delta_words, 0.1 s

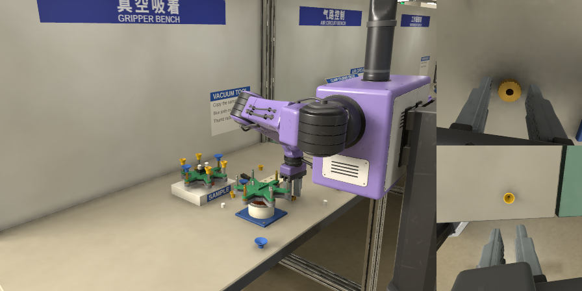R 646 388 1475, 0 100 0, 60 0 80, 18. L 262 563 1218, 0 100 0, -78 0 -63, 42. Base. Camera 585, -1 29 96, 100 3 0

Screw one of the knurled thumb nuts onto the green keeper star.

R right 0 L right 0 B500500500
